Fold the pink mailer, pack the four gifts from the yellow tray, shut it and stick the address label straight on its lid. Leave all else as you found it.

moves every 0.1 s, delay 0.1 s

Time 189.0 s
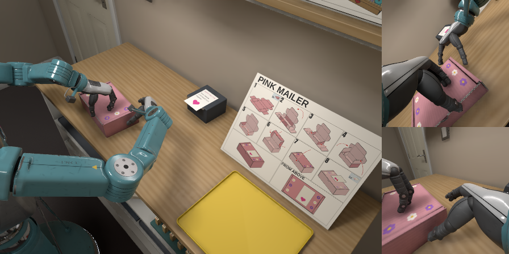C545 R445689462431566529531490595096t515488623i521604625m504607625e455648356 L420681457504600502413504451048t516509623i520447623m505445625e338659481

Lt500497501m500502500
Lt500497500
hold
Lm500501500
Lm500499500
Lm500499501
Lt499499500
Lm500499501
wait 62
R502492498 L499498500
R503486496 L499492500
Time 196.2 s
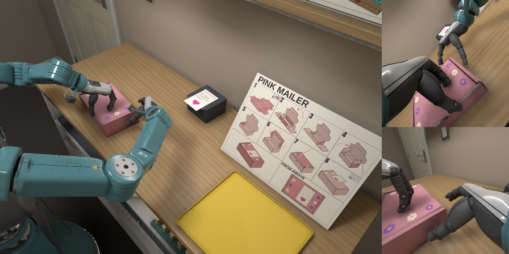C545 R445689462431566529531490595096t515488623i521604625m504607625e455648356 L420681457504600502413504451046t515508623i520447623m505446624e338659481

R503489497 L500488500
L500488500
R500499500 L500493500
hold
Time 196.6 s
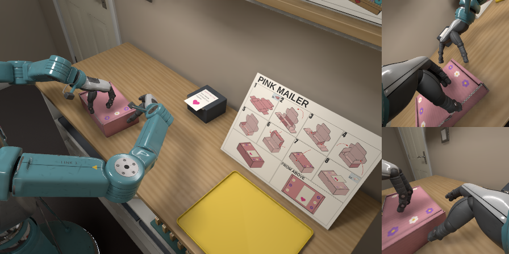C545 R446685461431567529531490595096t515488623i521604625m504607625e457646354 L419677457503600502413504451046t515507623i520447623m505445625e339658482

hold
hold
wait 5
R500496500e496505500 L500496500e501501495
R499488500e488509500 L500488500e500501487
